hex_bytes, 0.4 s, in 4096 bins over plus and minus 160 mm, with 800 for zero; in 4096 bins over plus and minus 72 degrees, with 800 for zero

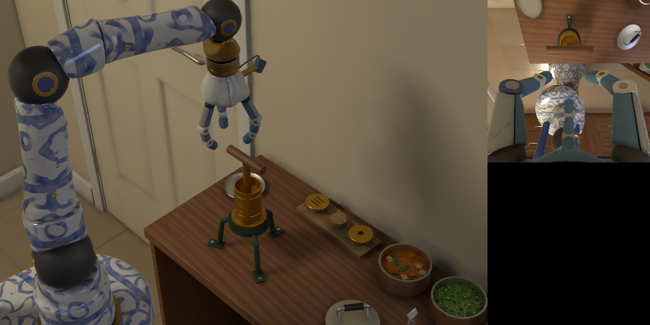R -63 961 1239, 0 100 0, 23 0 -97, 59, tips 0 -38 147, 33 19 147, -32 19 147. Base. Camera 2117, -2 64 77, 100 3 0

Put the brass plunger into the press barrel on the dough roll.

done
